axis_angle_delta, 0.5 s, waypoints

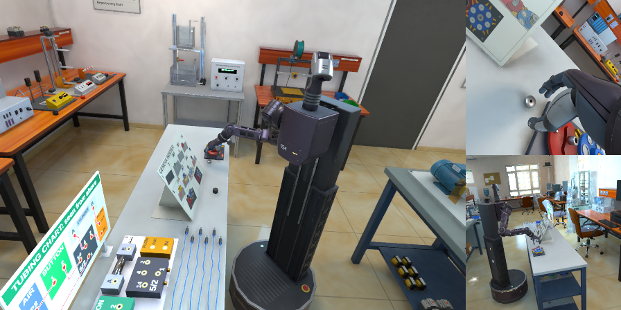R 133 -529 51, 0 0 -100, 82 -58 0, 45, tips 12 10 104, 20 68 105, 5 68 105, -8 34 56, -18 33 51. Base. Camera 934 577 868, -57 -65 -51, -78 61 9

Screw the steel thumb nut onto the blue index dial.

position: 0.0 0.0 0.0; gripper: 4.5; thumb: 0.0 -0.1 0.0; index: 0.0 0.0 0.0; middle: 0.0 0.0 0.0; ring: 0.0 0.0 -0.1; little: 0.0 -0.1 -0.1
base: 0.0 0.0 0.0
